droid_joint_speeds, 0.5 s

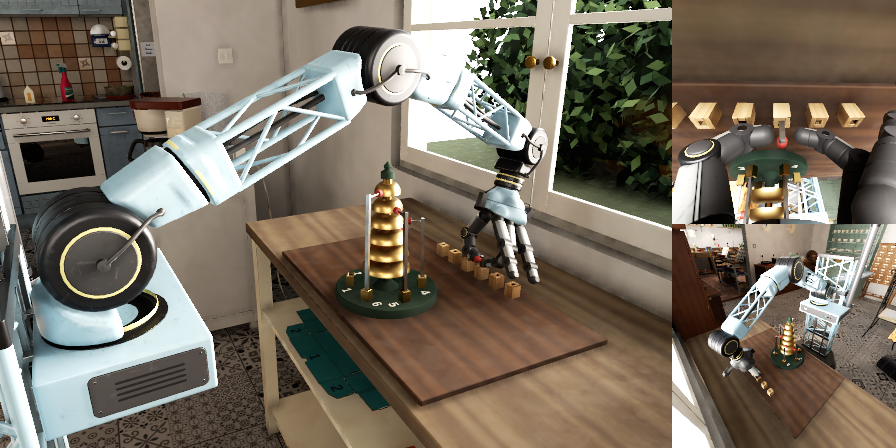R joints -3 60 5 58 -4 83 104, 833 81 50, -37 -4 -93, -8 -99 7, 24, tips 0 -25 158, 30 125 157, 0 22 160, -30 125 157. Torso joints 421. Base. Camera 41 -703 529, 45 83 -33, 88 -48 -2

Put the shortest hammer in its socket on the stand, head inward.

[0.00, 0.00, 0.00, 0.00, 0.00, 0.00, 0.00, 0.95, 0.000, 0.011, 0.000, 0.000, 0.000, 0.000, 0.000, -0.017, 0.000, 0.000, 0.000, 0.000, 0.000, 0.000, 0.000, 0.000]
